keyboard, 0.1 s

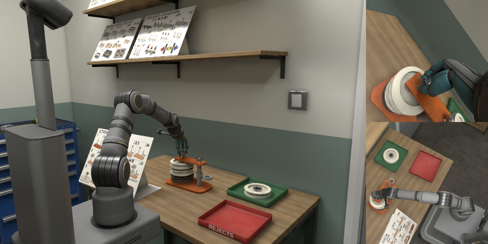R -17 420 1394, 0 100 0, 54 0 84, 14, tips 13 25 105, 18 50 106, 4 52 105. Base. Camera 574, 0 18 98, 100 2 0

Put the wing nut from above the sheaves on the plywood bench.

> d1 r11 s1 x13
